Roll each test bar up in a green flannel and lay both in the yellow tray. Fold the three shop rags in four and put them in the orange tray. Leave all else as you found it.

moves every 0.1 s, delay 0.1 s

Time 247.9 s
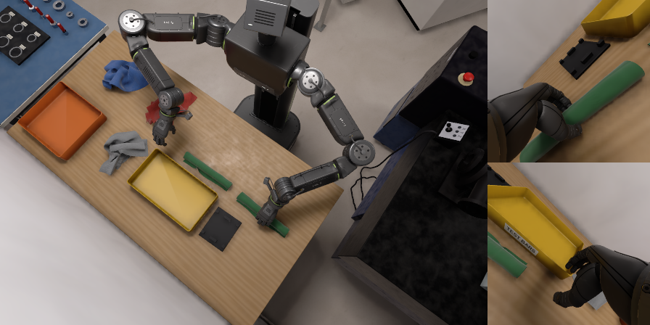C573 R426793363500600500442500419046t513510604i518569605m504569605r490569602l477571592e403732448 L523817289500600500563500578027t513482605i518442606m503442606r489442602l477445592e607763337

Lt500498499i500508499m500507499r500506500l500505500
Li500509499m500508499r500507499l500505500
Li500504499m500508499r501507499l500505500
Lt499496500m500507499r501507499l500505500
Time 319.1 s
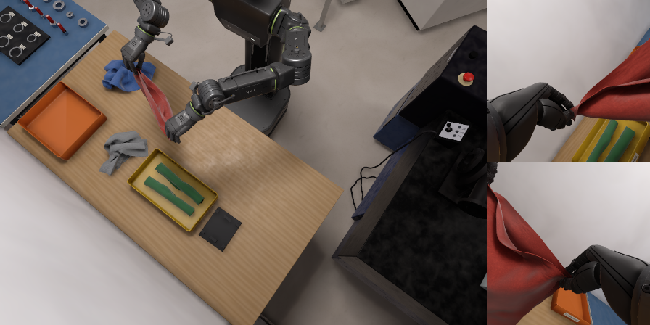C573 R409734403477594475436466431000t513533605i518545606m503538605r489538602l477540592e402706500 L446733344471594482580534550000t513455601i519449607m504465600r489461602l477460592e546712393

R498499506t500508497i499492497e503495505
R498499506e503495505
R498499506t500507498i499493498m500498499e503495505
R498499505e503495504
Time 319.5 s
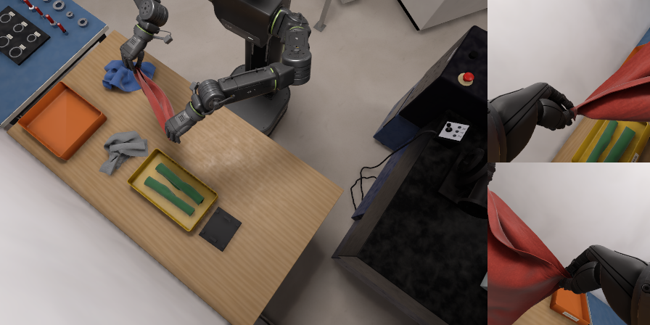C573 R408734405477594475436466431000t514532605i518545606m504538605r489538602l477540592e404704503 L446733344471594482580534550000t513455601i519449607m504465600r489461602l477460592e545712393

R499499504
hold
Rt499507498
hold
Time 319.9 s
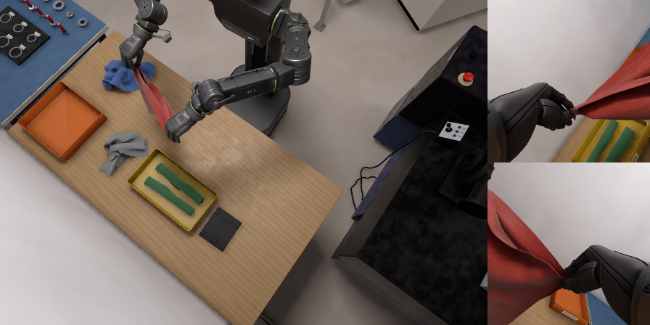C573 R408734405477594475436466431000t514532605i518544606m503538605r489538602l477540592e404703504 L446733344471594482580534550000t513455601i519449607m504465600r489461602l477460592e545712393

hold
Ri500494498
hold
hold
